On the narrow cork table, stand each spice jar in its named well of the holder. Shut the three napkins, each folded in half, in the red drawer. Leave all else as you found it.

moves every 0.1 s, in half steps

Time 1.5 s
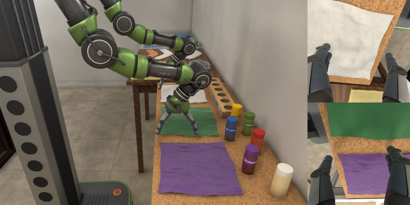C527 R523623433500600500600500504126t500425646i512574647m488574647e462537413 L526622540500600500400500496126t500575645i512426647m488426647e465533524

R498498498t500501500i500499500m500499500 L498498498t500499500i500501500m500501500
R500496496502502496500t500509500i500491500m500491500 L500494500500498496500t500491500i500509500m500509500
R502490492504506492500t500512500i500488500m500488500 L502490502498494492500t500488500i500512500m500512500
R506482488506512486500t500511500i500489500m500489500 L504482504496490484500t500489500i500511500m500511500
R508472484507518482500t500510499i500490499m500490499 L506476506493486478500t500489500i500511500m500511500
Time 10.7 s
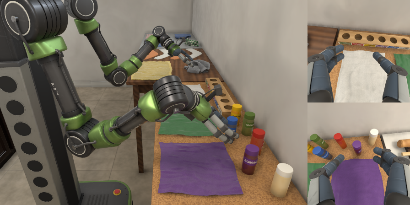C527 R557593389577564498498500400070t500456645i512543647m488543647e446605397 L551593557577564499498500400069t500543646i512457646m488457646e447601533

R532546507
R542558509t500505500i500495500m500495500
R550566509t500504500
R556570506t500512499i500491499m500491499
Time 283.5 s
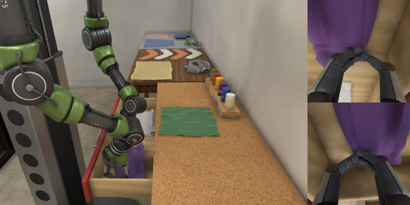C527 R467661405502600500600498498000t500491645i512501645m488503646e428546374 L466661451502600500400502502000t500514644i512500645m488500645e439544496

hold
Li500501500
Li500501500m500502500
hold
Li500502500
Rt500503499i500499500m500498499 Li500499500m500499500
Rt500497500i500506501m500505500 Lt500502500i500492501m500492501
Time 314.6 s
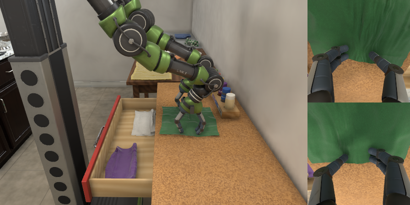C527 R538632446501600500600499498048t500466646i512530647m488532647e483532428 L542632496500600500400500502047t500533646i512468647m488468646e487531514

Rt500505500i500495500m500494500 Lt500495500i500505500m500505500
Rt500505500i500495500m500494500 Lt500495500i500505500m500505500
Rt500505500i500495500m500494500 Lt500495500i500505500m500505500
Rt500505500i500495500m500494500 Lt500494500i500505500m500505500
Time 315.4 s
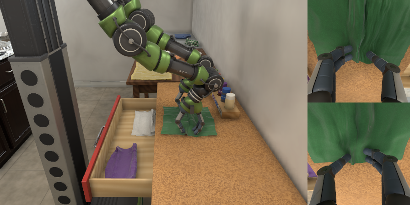C527 R538632446501600500600499498030t500473646i512518647m488522648e483532428 L541632496500600500400500502032t500527646i512477647m488478647e487531514

Rt500506500i500494500m500493499 Li500505500m500505500
Rt500502499i500494500m500493499 Li500505500m500505500
Ri500494500m500494500 Li500505500m500505500
Ri500494500m500495500 Li500506500m500505500
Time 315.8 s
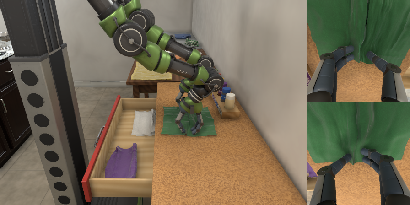C527 R538632446501600500600499498021t500474645i512511647m488514647e483532428 L542632496501600500400501502028t500527645i512481647m488483647e487531514

Rt500501500i500494500m500495500 Li500506500m500505500
Ri500494500m500494500 Li500506500m500506500
Ri500494499m500494500 Li500502499m500506499
Ri500493499m500494500 Lm500506500
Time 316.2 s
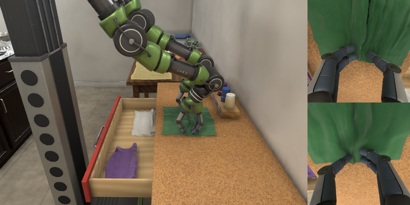C527 R539632446501600500600499498015t500475646i512507647m488508647e483532428 L542632496501600500400501502024t500527645i512482647m488489647e487531514

Ri500498499m500494500 Li500501499m500505500
Rm500494500 Lm500505500
Rt500499500m500493499 Lm500506500
R494502499t500503499i500497499m500497498 Lt500498500i500503499m500503499
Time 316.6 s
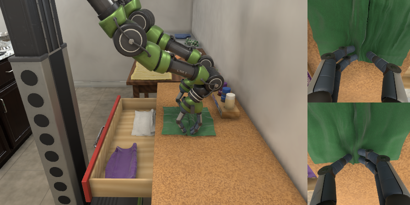C527 R539632446501600500600499498014t500475646i512506647m488505648e483532428 L542632496501600500400501502023t500527645i512483647m488491648e487531514

Rt500506498i500494498m500495497 Lt500494499i500505499m500505498
Lm500505497
Lt500498501i500502501m500501500
Rt500503500 Lt500497501i500504501
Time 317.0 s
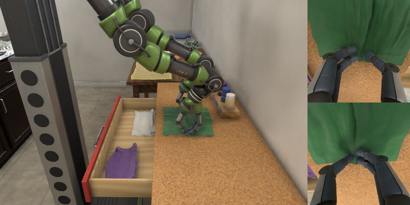C527 R538632446501600500600499498003t500481644i512501645m488501645e482532428 L542632496501600500400501502015t500522645i512487647m488494646e487531514

Lt500497501
Ri500499500m500499500 Lt500495500i500505500
Ri500498500m500498500 Lt500495500i500506500
Rt500501500 L496502500500500500500t500495500i500502499
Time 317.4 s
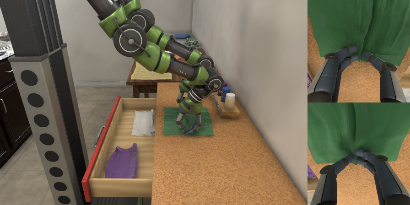C527 R538632446501600500600499498001t500482644i512500645m488500645e482532428 L542632496501600500400501502010t500518646i512488648m488493647e487531514

Rt500502500i500498500 L494502501t500495500
Ri500498500m500498500 Lt500495500
Lt500494500
Rt500502499i500498499m500498499 Lt500494500
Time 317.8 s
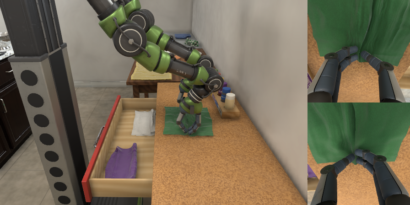C527 R538632446501600500600499498000t500482644i512499645m488499645e482532428 L542632496501600500400501502005t500513646i512489646m488492647e487531514

Rt500503499i500497499m500498499 Lt500494499
Rm500498499 Lt500493499
Lt500493499
hold
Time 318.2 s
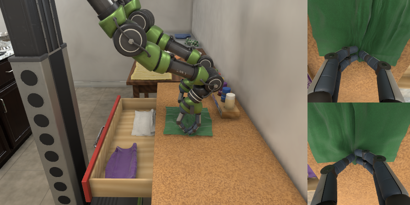C527 R538632446501600500600499498000t500483644i512498645m488499645e483532428 L541632496500600500400500502000t500507646i512489646m488492647e487531514

Lt500499499
Lt500496498i500503499m500505498
Lt500494497i500504499m500506498
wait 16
Rt500505498i500496498m500496498 Lt500492497i500505498m500507497
Rt500506498i500495498m500495498 Lt500491496i500506497m500508496
R498498500 L498500500
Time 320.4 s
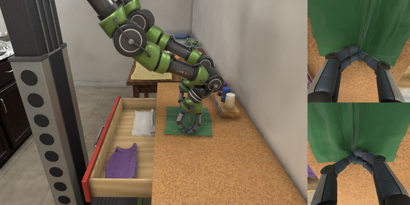C527 R538632446501600500600499498000t500484644i512498645m488498645e483532428 L542632496501600500400501502000t500505645i512491646m488493647e487531514

R498496500t500506498 L498498500i500506498
R498494500 L498496500500500498500
R498492500500500498500 L496492500
R498488498m500495498 L496490500m500508497
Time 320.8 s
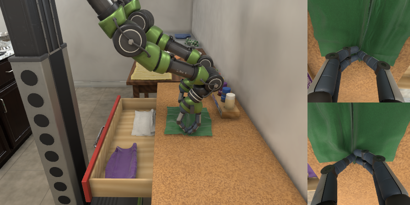C527 R538631446501600500600499498000t500484644i512497645m488498645e482533428 L542632496501600500400501502000t500505644i512492646m488493646e486532514

R496486498500500496500 L496486500500500496500
R496484498500500496500 L496484500500500496500
R496484500499500494500t500506498 L496484500499500494500
R498482500499500494500 L498482500499500494500
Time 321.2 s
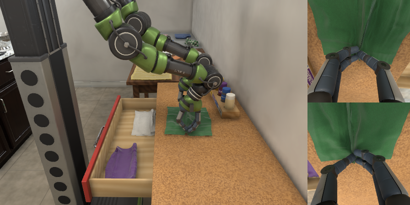C527 R538629446503600500600497498000t500484644i512497645m488498645e478535427 L541629496503600500400503502000t500505644i512492646m488493646e482534515

R500480500499500494500 L496482500499500494500
R500480500499500492500 L494480501499500492500
R500480500501500492500i500495498 L492480501499500490500
R500480500501500490500 L490482499501500490500
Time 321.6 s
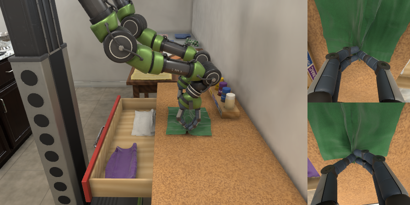C527 R539627446507600500600493498000t500484644i512497645m488498645e474537426 L541627496507600499400507502000t500505644i512492646m488493646e477537516

R500480500501500490500 L490482499501500490500
R500482500499500490500 L490484499501500490500
R500484502499500490500 L490486499499500490500
L494488501
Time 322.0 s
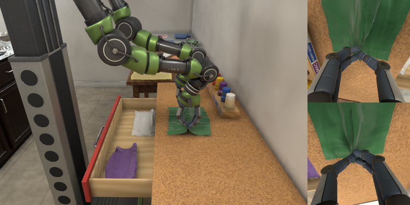C527 R539624446512599500599488498000t500484644i512497645m488498645e470539425 L540624496512599500401512502000t500505644i512492646m488493646e471539517

hold
L498496500
hold
hold
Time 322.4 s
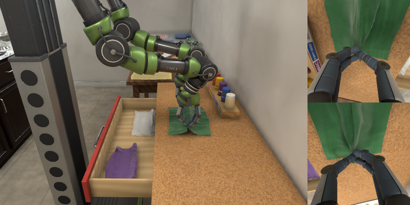C527 R539623447514599500599486498000t500484644i512497645m488498645e469539425 L540623496514599499401514502000t500505644i512492646m488493646e469540518

R498494498500500496500 L496494500500500498500
R498488498499500494500 L496490500501500494500
R498482500499500490500 L496484500501500490500
R496476500501500488500 L494478499501500488500
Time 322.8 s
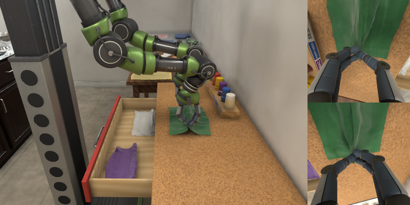C527 R539621446517599499598483498000t500484644i512497645m488498645e467540425 L539622496517599500401517502000t500505644i512492646m488493646e467541518

R496472500501500486500 L494472499499500486500
R494468499500500484500 L490468501498500484500
R494462501498500482500 L490462501500500482500
R492456501498500478500 L486458501500500480500
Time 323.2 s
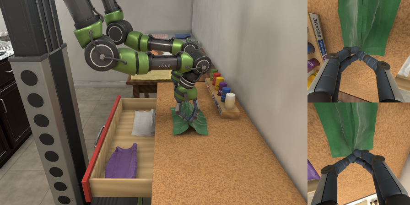C527 R539616446526597499597474498000t500484644i512497645m488498645e461542423 L539617496526597499403526502000t500505644i512492646m488493646e461543520

R490448501500500476500 L484452500500500476500
R490444499500500474500 L482448500500500474500
R486438499499500472500 L478442500499500472500
R482434500499500470500 L476436500499500470500
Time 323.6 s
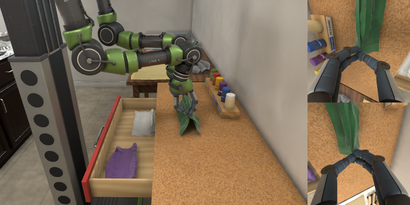C527 R537606446541591499591459498000t500484644i512497645m488498645e448545420 L536607496541591499409541502000t500505644i512492646m488493646e447545523

R470432501499500472500 L470434501499500470500
R460436502500500474500 L462436502500500474500
R444452501 L446452501500500482500
R432470500499500490500 L434470502
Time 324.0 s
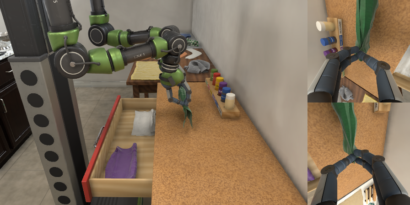C527 R532598447551586499586449498000t500484644i512497645m488498645e439546417 L530599496551586499414551502000t500505644i512492646m488493646e438546526

R424484501 L424486501500500496500
R420492502 L420492502
R418496502 L418496502
R418498502 L416498502
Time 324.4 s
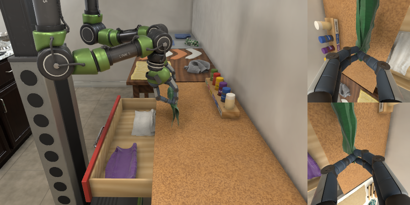C527 R519597447552586498586448498000t500484644i512497645m488498645e428546413 L518598496552586499414552502000t500505644i512492646m488493646e427545531

R418498502 L416498502
R418498502 L416500502
R418502502 L418502502500500502500
R418504502500500504500 L418504504500500504500
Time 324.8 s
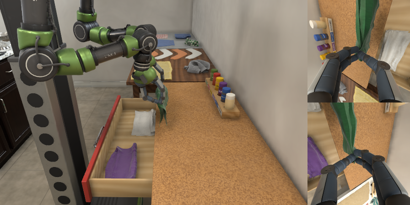C527 R506597447552586498586448498000t500484644i512497645m488498645e418544407 L505598497551586499414551502000t500505644i512492646m488493646e417543538

R418508502501500506500 L420506502501500506500
R420510502501500508500 L420510504501500506500
R420514502501500508500 L422512501499500508500
R422516501501500510500 L422516501499500510500
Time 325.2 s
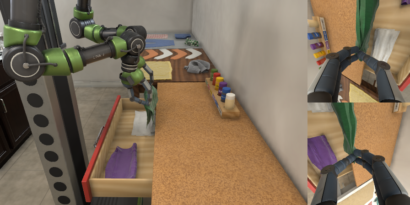C527 R494598448548588498587452498000t500484644i512497645m488498645e412542400 L492600497548588499412548502000t500505644i512492646m488493646e410540545

R422520501501500512500 L422518501499500512500
R424524501501498514500 L424524503501500514500
R428530501501498514500 L428528503501500514500
R434536500500500516500 L434534502500500516500
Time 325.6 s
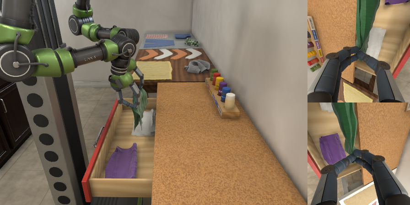C527 R481602448542591499591458498000t500484644i512497645m488498645e408539394 L480603497542591500409542502000t500505644i512492646m488493646e407537551

R440540502500500518500 L438538502500500518500
R446542501500500520500 L444540501500500518500
R450542501502500520500 L450540501500500520500
R454540500502500520500 L454540500500500520500
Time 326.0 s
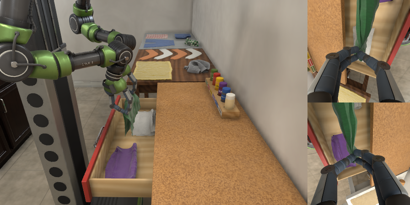C527 R473609448533595499594467498000t500484644i512497645m488498645e408538391 L471610497533594499406533502000t500505644i512492646m488493646e407536554

R458540500502500518500 L458538500500500520500
R462540502500500518500 L460538500500500518500
R468538501500500518500 L466536501500500518500
R472536501500500518500 L470534501500500518500
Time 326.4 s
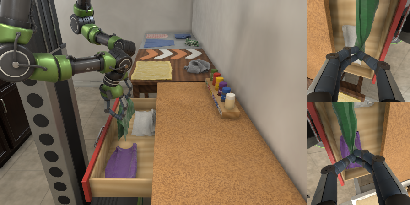C527 R466616448523597499597477498000t500484644i512497645m488498645e408539391 L465616498523597500403523502000t500505644i512492646m488493646e408537554

R474534500502500518500 L474532500500500518500
R478532500502500516500 L478530500500500516500
R480530500501500514500 L480528500499500514500
R484526500501500514500 L482526502501500514500
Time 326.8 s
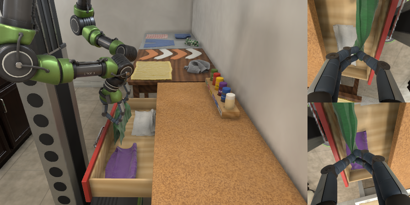C527 R463621448515599500599485498000t500484644i512497645m488498645e409539393 L461621498514599499401514502000t500505644i512492646m488493646e408538552

R486522499501500512500 L486522501501500512500
R488520501501500512500 L488520501501500510500
R490516501499500508500 L490516499501500508500
R492514501499500506500 L492514499501500508500
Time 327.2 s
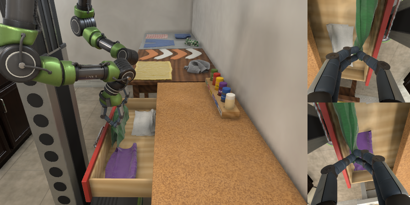C527 R461624448509600500600491498000t500484644i512497645m488498645e410540395 L459624498509600500400509502000t500505644i512492646m488493646e410538550

R494510501500500504500
hold
hold
R500500500
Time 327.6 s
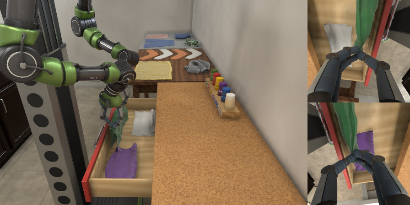C527 R460625448507600500600493498000t500484644i512497645m488498645e411540396 L458625498507600500400507502000t500505644i512492646m488493646e410539549

hold
hold
hold
hold
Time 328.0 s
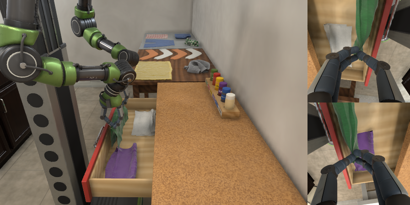C527 R460625448507600500600493498000t500484644i512497645m488498645e411540396 L458625498507600500400507502000t500505644i512492646m488493646e410539549

hold
hold
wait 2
R500500500 L498500500
R496502500 L494502501
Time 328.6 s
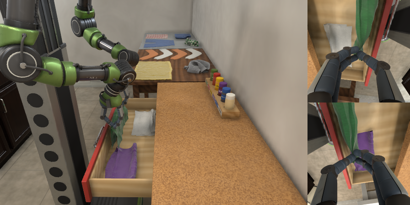C527 R460625448507600500600493498000t500484644i512497645m488498645e411540396 L458625498507600500400507502000t500505644i512492646m488493646e410539549

R492504501498500502500 L490506501498500502500
R486510499498500504500 L484510502498500504500
R482514500501500506500 L480514502
R482522500 L482522500500500504500
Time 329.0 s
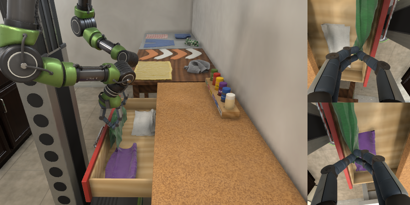C527 R459626448506600500600494498000t500484644i512497645m488498645e411541396 L457626498506600500400506502000t500505644i512492646m488493646e410539550

R486528499500500504500 L486528499
R498532500 L500534500
R512534501500500498500 L514534499500500498500
R526530500500500496500 L528530499500500496500
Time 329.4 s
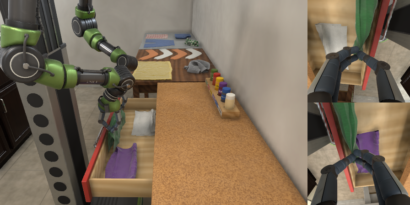C527 R457631448504600500600496498000t500484644i512497645m488498645e412541397 L456631498505600500400505502000t500505644i512492646m488493646e412539549

R536524499499500492500 L536522499499500494500
R542516498499500492500 L540516500499500492500
R542512498501500492500 L544512500499500492500
R542512498499500490500 L544514500501500490500
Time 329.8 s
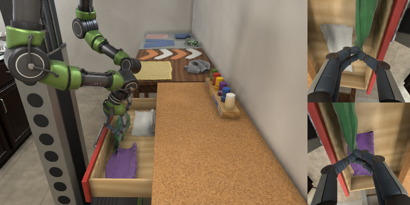C527 R464634448508600500600492498000t500484644i512497645m488498645e414542400 L462634498508600499400508502000t500505644i512492646m488493646e413541545

R540514500499500490500 L542518500501500490500
R540520498499500488500 L540522498501500488500
R538524500501500488500 L536526499501500486500
R534528499501500486500 L534530499501500486500
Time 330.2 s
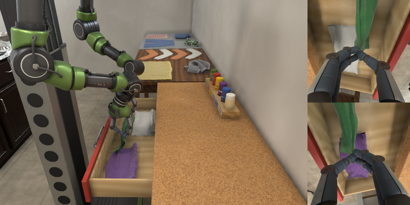C527 R470637448514599500599486498000t500484644i512497645m488498645e416543403 L469638497514599500401514502000t500505644i512492646m488493646e415542542

R532530499498500484500 L532532499500500484500
R530532499498500484500 L532532499498500484500
R532532499498500482500 L530532499498500484500
R532530499500500482500 L530532499498500482500
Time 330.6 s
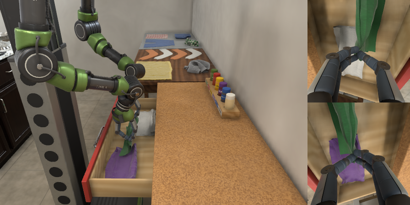C527 R476642448522598499597478498000t500484644i512497645m488498645e418544404 L474643497522597500403522502000t500505644i512492646m488493646e417543541

R532530499500500482500 L532532499500502482500
R530528499500500482500 L530530499500502480500
R528528499500500482500 L530528499500500482500
R526524500500500482500 L526526500498500482500
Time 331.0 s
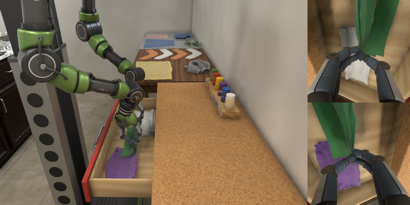C527 R481647448532595499595468498000t500484644i512497645m488498645e420544405 L479648497532595499405532502000t500505644i512492646m488493646e419543540

R526522500500500484500 L526524500498500484500
R524520500498500484500 L524520500501500486500
R522518500499500486500 L522518500501500486500
R518516498499500488500 L518516500501500488500
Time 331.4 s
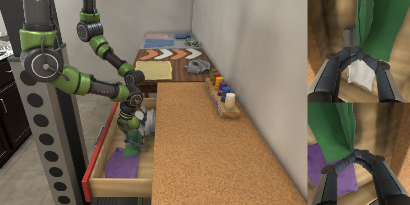C527 R485650448540592499592460498000t500484644i512497645m488498645e421544406 L484651497540592499408540502000t500505644i512492646m488493646e421544539

R516512498499500490500 L516514500499500490500
R510508499 L510508499
L506504499500500496500
hold
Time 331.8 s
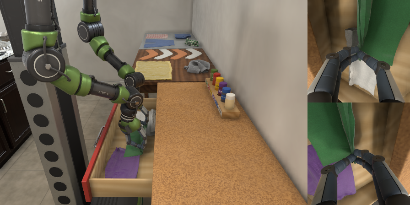C527 R488652448544590498590456498000t500484644i512497645m488498645e422545406 L486653497544590499410544502000t500505644i512492646m488493646e422544538

hold
hold
R502504500502498498500 L500504500500500498500
R504508500502498496500 L502508500
R506514499501500494500 L506514499500500496500
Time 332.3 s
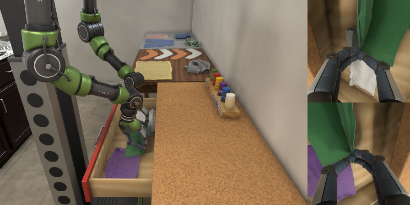C527 R488653448544590499590456498000t500484644i512497645m488498645e422545407 L486654497545590499410545502000t500505644i512492646m488493646e422544538

R508516499499500494500 L508516499499500494500
R508516499499500492500 L508518501499500492500
R506516499499500492500 L506516499499500492500
R504514500 L504514500499500492500
